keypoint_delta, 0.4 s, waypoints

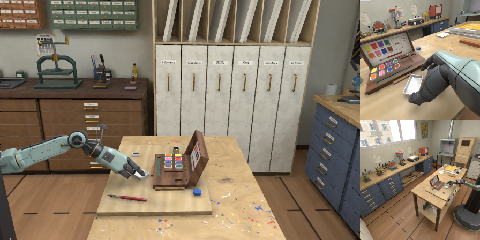R -189 647 1125, 48 72 50, 72 0 -70, 59, tips 19 3 149, 19 109 150, 8 52 89, -13 48 80. Base. Camera 713, 0 35 94, 100 -1 0

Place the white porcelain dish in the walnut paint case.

R499505498501499497495499504t500500500i500500500m500500500r500500500 B500500500
